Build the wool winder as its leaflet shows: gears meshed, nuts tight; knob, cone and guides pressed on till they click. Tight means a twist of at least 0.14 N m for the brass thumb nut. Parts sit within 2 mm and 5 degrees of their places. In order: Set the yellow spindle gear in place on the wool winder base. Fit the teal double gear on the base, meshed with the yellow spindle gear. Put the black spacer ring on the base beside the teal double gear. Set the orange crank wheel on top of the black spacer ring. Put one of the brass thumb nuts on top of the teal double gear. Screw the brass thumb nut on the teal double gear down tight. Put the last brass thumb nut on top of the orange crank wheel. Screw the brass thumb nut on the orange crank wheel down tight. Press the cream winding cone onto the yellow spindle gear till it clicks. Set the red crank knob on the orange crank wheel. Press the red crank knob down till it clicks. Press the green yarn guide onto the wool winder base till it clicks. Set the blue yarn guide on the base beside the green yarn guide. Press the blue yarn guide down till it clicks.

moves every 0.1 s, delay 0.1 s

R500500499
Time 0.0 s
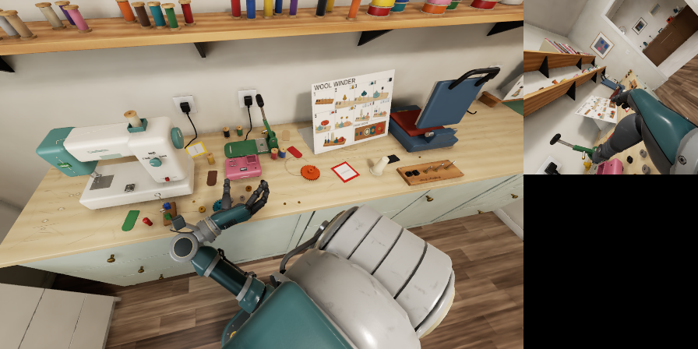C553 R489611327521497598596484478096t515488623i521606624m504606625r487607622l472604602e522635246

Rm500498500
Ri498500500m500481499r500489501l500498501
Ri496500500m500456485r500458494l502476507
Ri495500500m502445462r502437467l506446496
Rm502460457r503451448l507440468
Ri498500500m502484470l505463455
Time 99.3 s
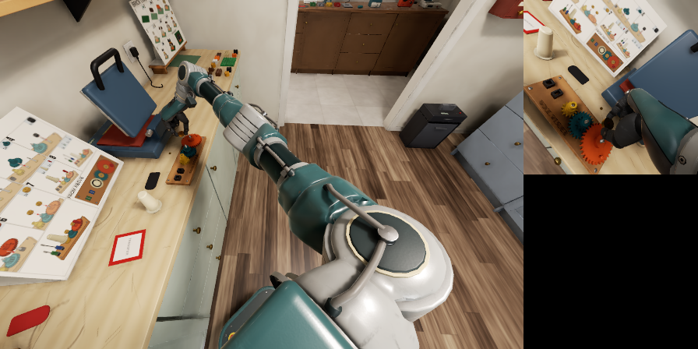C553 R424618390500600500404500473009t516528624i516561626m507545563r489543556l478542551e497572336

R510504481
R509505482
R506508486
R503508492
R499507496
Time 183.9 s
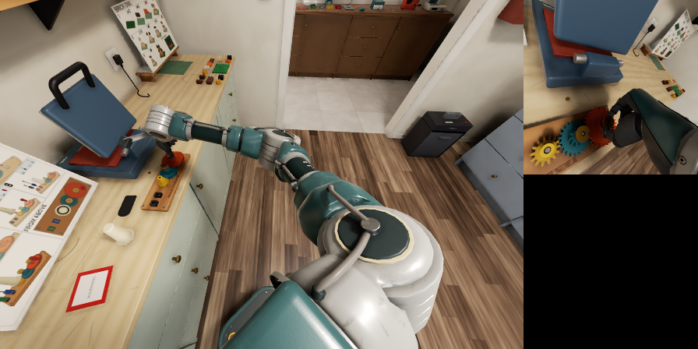C553 R416626371499600499456500590007t515531624i516564625m507544566r490540559l479541554e509587335

R499499498500558499500t503516495m500500497l500500498
R500499498499558499500e444490478
R500499498499556499500i502484494m500501498r499501499l500501499
R500499498500546498500
R500499498500536498500
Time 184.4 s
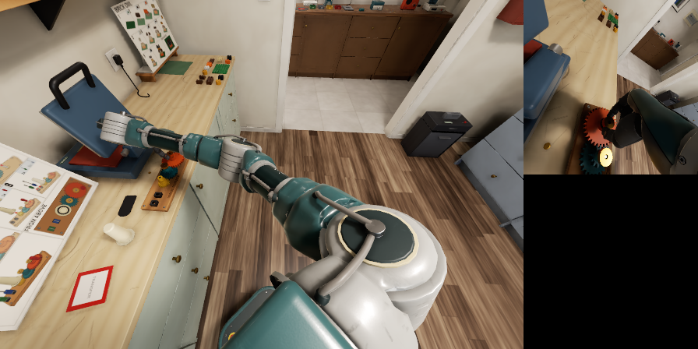C553 R416626372499600500550500587008t514530624i516563625m507544563r490541557l478542551e483583324

R500499498499531499500t505518494r500502499l500500499
R500500497499527499500
R501500497500516499500
R501499497
hold
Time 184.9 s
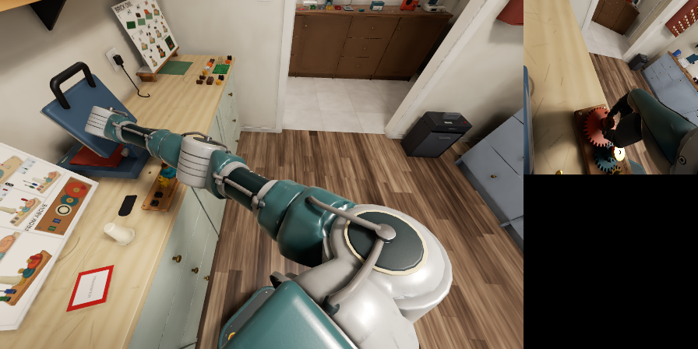C553 R416626372500600501578500563008t514531624i515563625m507545562r490543556l478542551e470574316

hold
R500499497499501500500t503512497i502489497
Rt501504499i501497499e497491499
R500499498500498500500t500499500i500501500
R501499498500493500500t500498500
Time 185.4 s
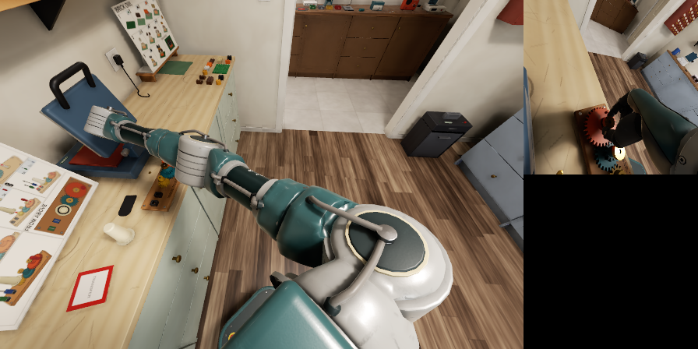C553 R416626372500600501578500563010t514530624i515565625m507545562r490543556l478542551e470573317

R501500497499482500500t501498500i500501500
R502499497499472500500t501498500i500502500
R502499497500467500500t500498500e538516524
R501499498500459500500
R500500498500451499500i500499500
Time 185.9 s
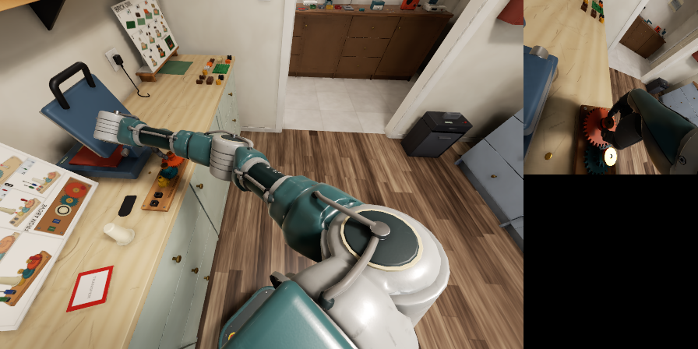C553 R416626371500600500537500593014t515527624i515567625m507545562r490543556l478542551e488582328

R501500498500446500500t500498500i500499500m500499503r500498502l500499502
R500499498500444500500i500501500m500499507r500499504l500499503
R500498499500444500500m500499508r500497504l501498506
R500499499500444501500m500500503r500497503
R500498499500446501500m500500502r500498503l501499504
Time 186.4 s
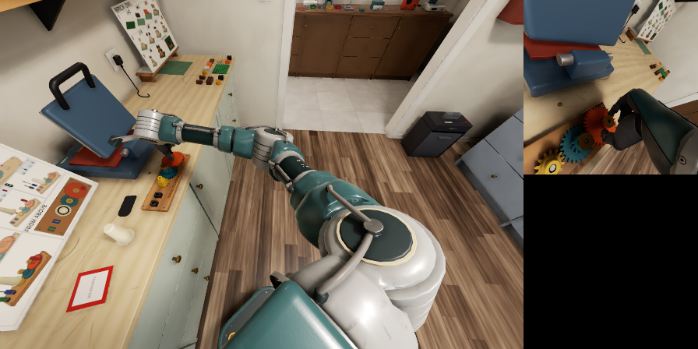C553 R416626371501600500441501581016t514525624i515568625m507543570r490540560l478539556e512584337

R500498499500450501500i500501500m499500502
R499498500500453501500r500500502l500500502
R499499500500455501500m500500502r500500502
R499498500500457501500m500500502
R499498499500456501500r500501502
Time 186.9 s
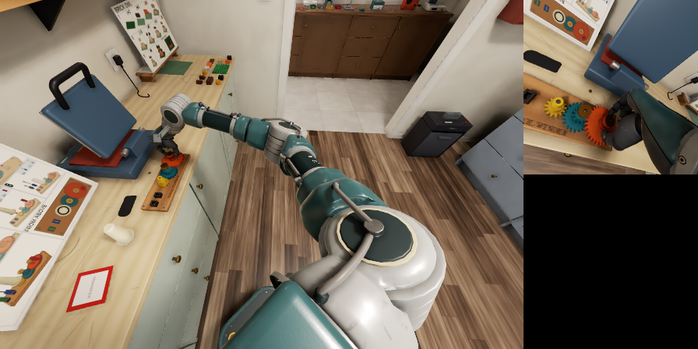C553 R416626371501600500400501509016t514525624i515569625m506543572r490539564l478539559e515582339

R499499500500455500500m500501502
R499499499500459500500t501503500i500497500r500501502l501500501
R499499497500473501500
Rt501503500i500497500
R502499499500500500500t500498500i500497500
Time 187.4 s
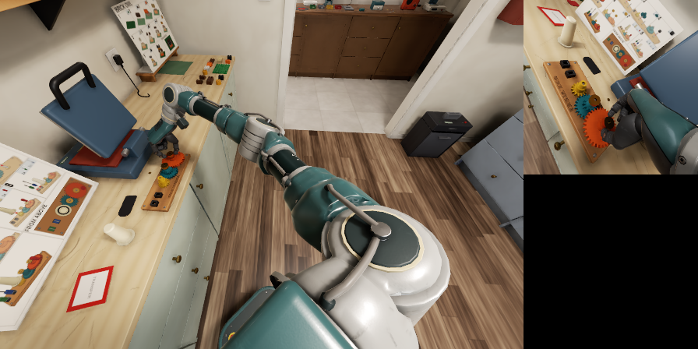C553 R416626371500600500411500454013t515527624i515567625m506544574r490540566l479539560e501577336

R501499499500511499500i500497500
R500500499500527499500i500497500
R501499499500540500500t500503500i500498500e538511508
R501499498500544501500t501510499i501492498m500500498r500500498l500500498
R500499498500544501500t502517496i502485495m500500497r500500497l500500497
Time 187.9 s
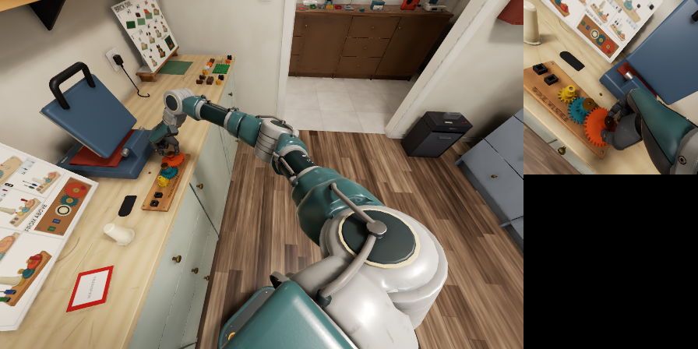C553 R416626371500600499400500503011t515529624i516565625m506544574r490540566l479539559e514581339

R500499498500544500500t502517495i503482494m500500497r500500497
R500499499500545500500t502517495i503481494m500500497r500500497l501500497
R500499498500546500500m500500497r500500497
R500499498500549500500m500500497r500500497l501501498
R500500499500554500500m500500497r500500497l500500498
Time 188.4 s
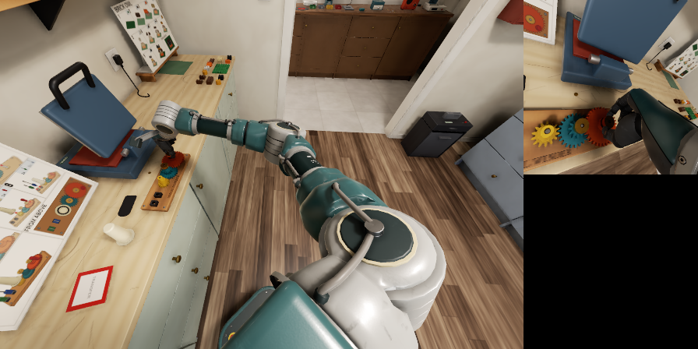C553 R416626371500600499435501576007t514532624i517564625m507544569r490540561l479540555e514583338

R500500499500557500500
R500499499500557500500t503516494m500500497r500501497l500500498
R500500499500557499500
R500500499500557499500t504517494m500500497l500501498
R500500498499550499500
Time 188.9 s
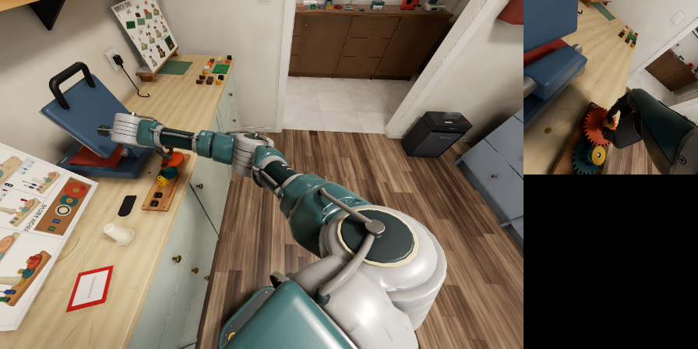C553 R416626372499600500531500595008t514530624i517562625m507544564r490541557l479540552e490584328

R500500498499539499500t504519494i501484494m500501498r499501499l500501499
R500500498500531499500
R500500497500528499500
R501500497500519500500t505519494r500502499l500501500
R501500497500508500500
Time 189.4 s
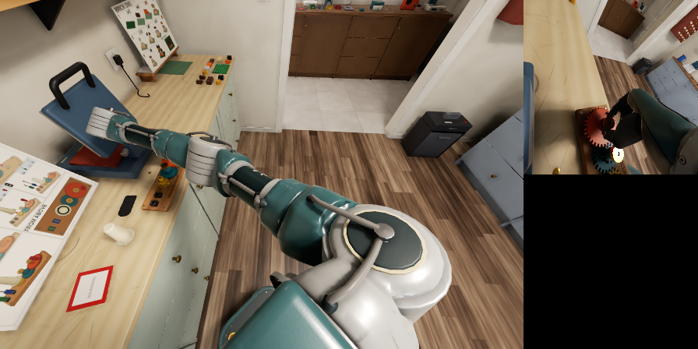C553 R416626372500600500577500564008t515531623i516563625m507545563r490542556l478541551e471574317

hold
hold
R500500498500500500500t502515495i502485495e495493499
Rt501506498i501494498e496491500
R501499498500498500500t500499500i501500500
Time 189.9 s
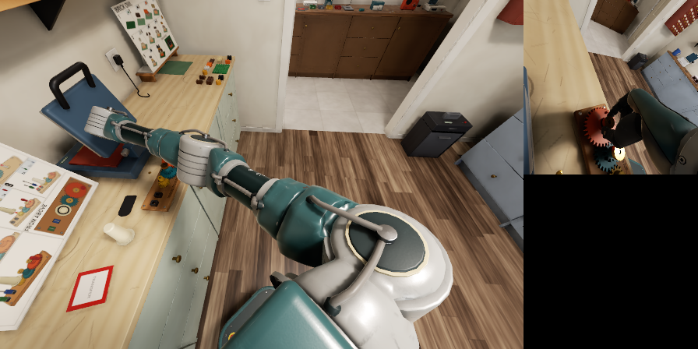C553 R416626372500600500578500562009t515531623i515564625m507545563r490543556l478542551e470572317

R501499498500493500500i500501500
R501499498500482500500t500498500i500501500
R501499498500472500500t500498500i500501500
R501499498500467500500t500497500i500502500e537514525
R501499498500460500500
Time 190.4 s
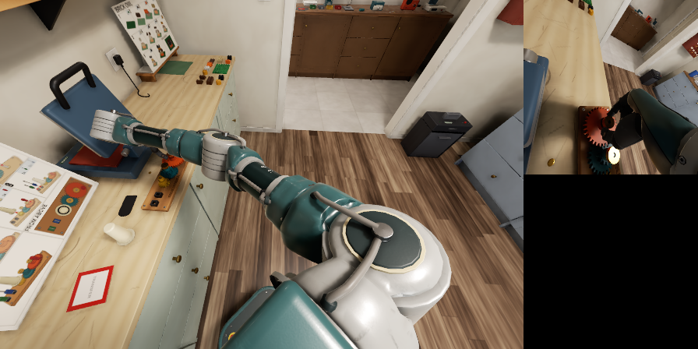C553 R416626371500600500551500586013t516527624i515567625m507545563r490543556l478542551e484579326

R501500498500452500500
R501499499500446500500t500498501m500499505r500498504l501498502
R500499499500444500500i500501500m500499506r500499503l500499502
R500498499500444501500m500500506r500498507l501498505
R500499499500444501500m500501504r500499504l500500504
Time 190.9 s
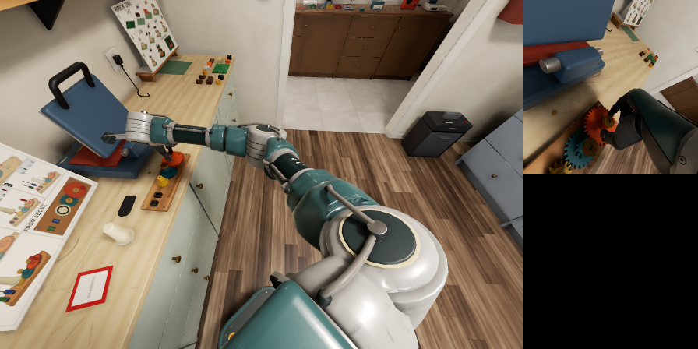C553 R416626371501600499459501591017t515525624i515569625m507544568r490542560l478540554e509582337

R500498500501447501500m500501503l500499502
R499498500500452501500r500500502l500500502
R499498500500455501500m500500502
R500498500500456501500r500500502
R500498501500457501500r500500502l500500502
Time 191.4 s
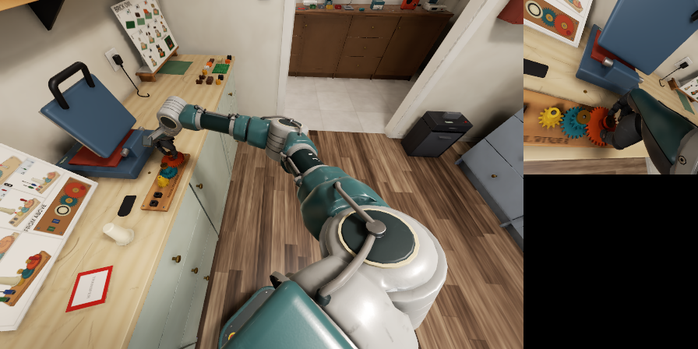C553 R416626371501600500403501526017t515525625i515569625m507545572r490541564l478540558e517580340

R499498501500457501500m500500501
R499499499500456500500
R499500498500458500500t500504500i500497500m500499502l501500501
R499499498500471501500t500505500i500495500
R500499498500486501500t500505500i500495500
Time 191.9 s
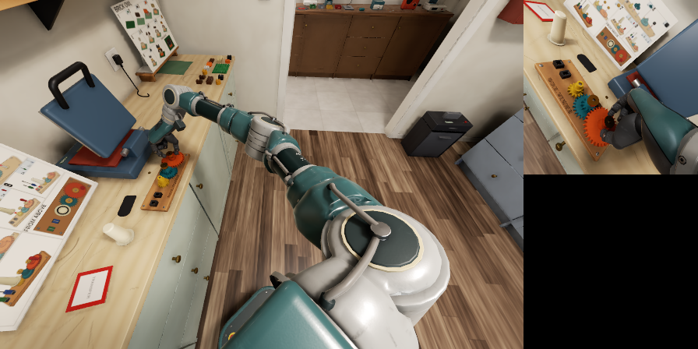C553 R416626371500600500410500457013t516527625i515567626m507544574r490541566l479539560e502577337

R502499498500498500500t499500500i500495500
R501499499500508499500t500505499i501496499l500500499
R501500499500524499500t501512497i502490497m500500497r500500497l500500497e526506506
R501500499500538500500t502518494i502485494
R501499498500544501500m500500497r500500497l501500497
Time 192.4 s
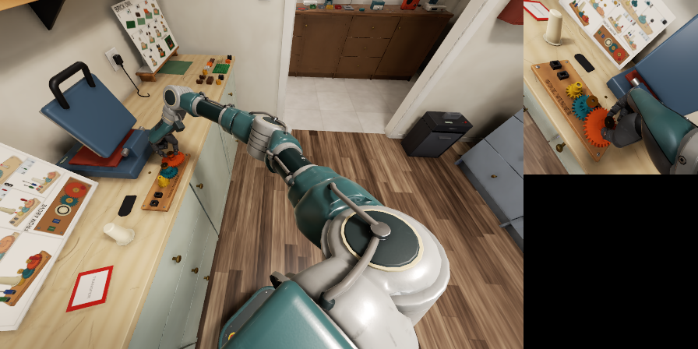C553 R416626371501600500401501483008t515530624i516564625m507544572r490541563l479540557e511578339

R500499498500544501500t502517494i502482493m500500497r500500497l501501498
R500498498500543500500m500500497l501501498
R500498498500543500500i503482494m500500497r500500497l500500498e504505499
R500498499500545500500m500500497l500500498
R500498498500548500500m500500497r500501497l500500498
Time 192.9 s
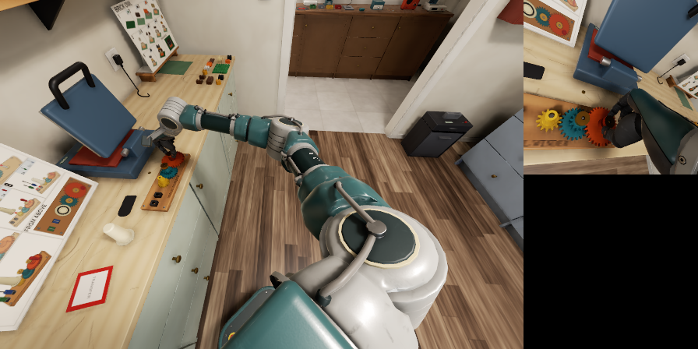C553 R416626371500600499419501558008t515531624i515564625m507544567r490541560l479540554e517581339

R500499498500553500500
R500499499500556500500m500500497r500501498l500501498
R500498499500557500500e453500485
R500499499500558499500m500501498r499501498
R500499499500558499500
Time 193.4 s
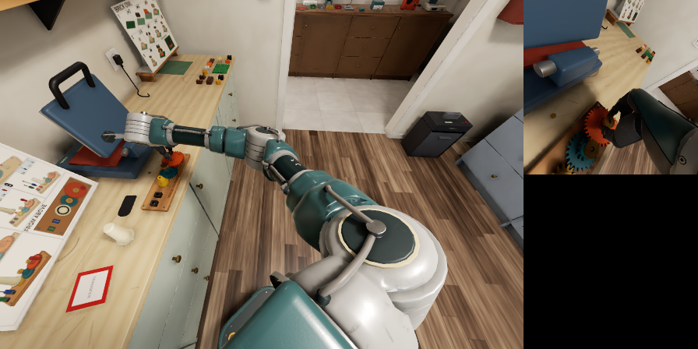C553 R416626371499600500505500600008t516530624i515563625m507544563r490542557l478541552e498583333

R500499498499552499500
R500499498499541499500
R500499498500533499500
R500499498500530499500
R501499497500523500500e466475478
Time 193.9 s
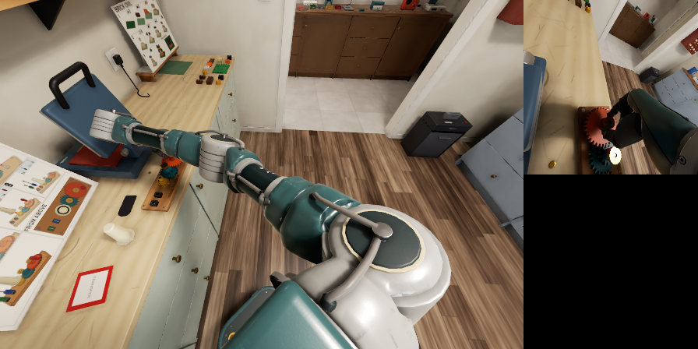C553 R416626372500600500571500570009t515530624i515563625m507545563r490542556l478541551e474576319

R501499497500511500500
hold
hold
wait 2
R501499497
R501499496
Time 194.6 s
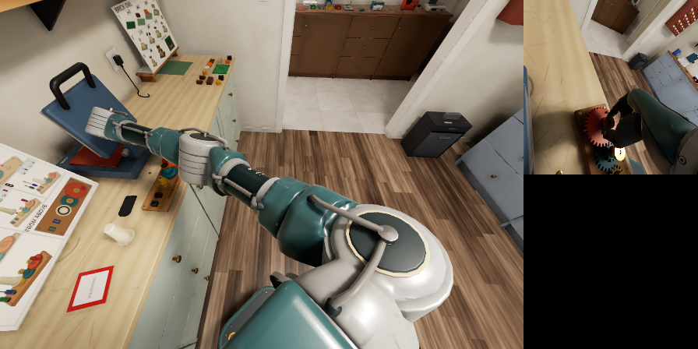C553 R416627372500600500578500563008t515530624i515563625m507545563r490542556l478541551e471572317

hold
hold
R501499497500501500500t502513496i502487496r500501500
R500499497t501504499i501496499r500501500
R500498497500498500500t500499500i500501500r500499500
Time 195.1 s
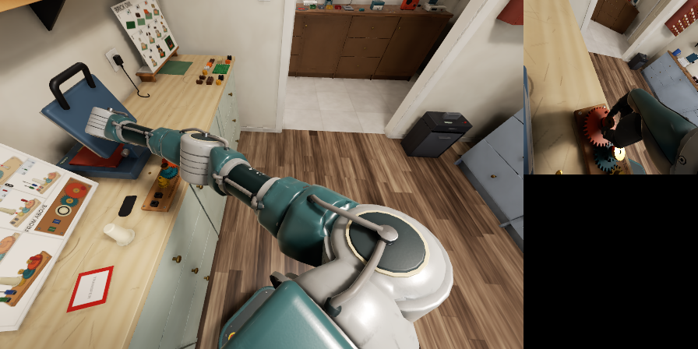C553 R416627371500600500578500562009t516530624i515564625m507545563r490543556l478541551e470572316

R500498497500493500500i500501500r500499500e510502509
R501499498500482500500t499497500i500500499
R501499499500472500500t499497500i500500499
R502500498500467500500t500497500
R501499498500460500500e542509526
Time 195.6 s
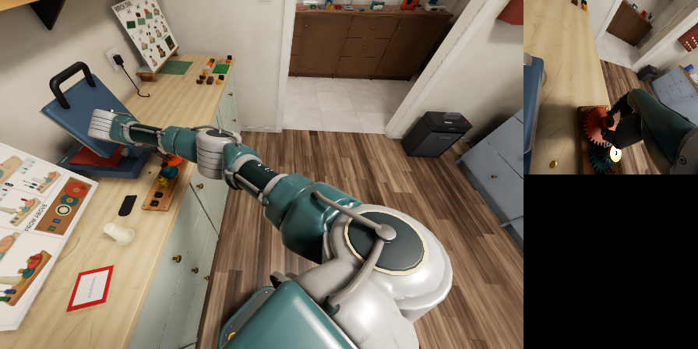C553 R416626371500600500556500583013t515528624i515567624m507545563r490542556l478541551e484577327

R500499498500451500500t500499500
R500499498500446500500
R501499498500445501500
R501499499500444501500i500500501
R500499499500444501500
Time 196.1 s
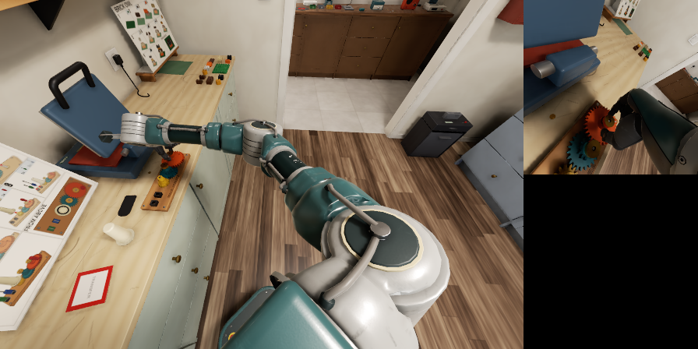C553 R416626371501600500469500595015t516526624i515568625m507545563r490542556l478541551e509579338

R499499499500447501500i501499500
R499498499500452501500i501498500
R500498500500455501500
R500498500500457501500
R500499500500459501500i500498499
